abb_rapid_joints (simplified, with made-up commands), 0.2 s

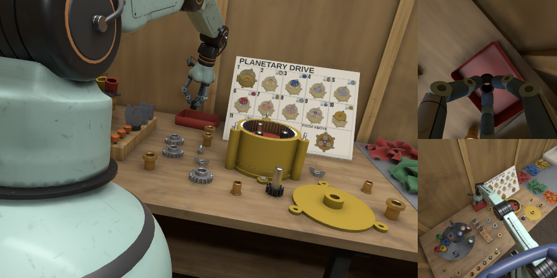R joints 9 62 41 16 61 59, 710 -58 87, 18 19 -97, 28 -95 -14, 15, tips 0 -16 146, 13 8 147, -13 7 147. Torso joints 268. Base. Camera -333 -211 342, 93 7 -35, 12 -99 12
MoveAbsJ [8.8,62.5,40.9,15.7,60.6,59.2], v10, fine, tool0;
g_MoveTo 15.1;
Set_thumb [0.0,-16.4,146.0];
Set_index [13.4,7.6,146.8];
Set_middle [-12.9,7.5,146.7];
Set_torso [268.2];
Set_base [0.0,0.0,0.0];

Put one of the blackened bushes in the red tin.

MoveAbsJ [8.3,62.6,42.6,15.9,58.8,59.1], v80, fine, tool0;
g_MoveTo 0.5;
Set_thumb [0.0,-9.5,143.1];
Set_index [3.1,2.1,141.8];
Set_middle [-2.8,1.8,141.8];
